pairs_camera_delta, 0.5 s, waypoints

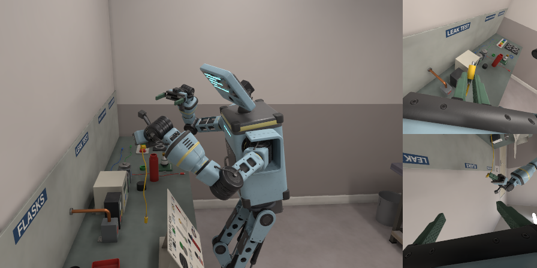R -186 -180 1679, -48 34 -81, 87 27 -41, 110. L -255 31 1302, -52 25 82, 81 -18 56, 13. Base. Camera 1776, 2 -95 -32

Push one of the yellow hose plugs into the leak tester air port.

R: position x=+0 y=+1 z=-1 | L: position x=+0 y=+1 z=-1 rotation rx=+0.1 ry=+0.0 rz=+0.0 grip=-13 | base forward=+1 left=-25 turn_left=+0.3
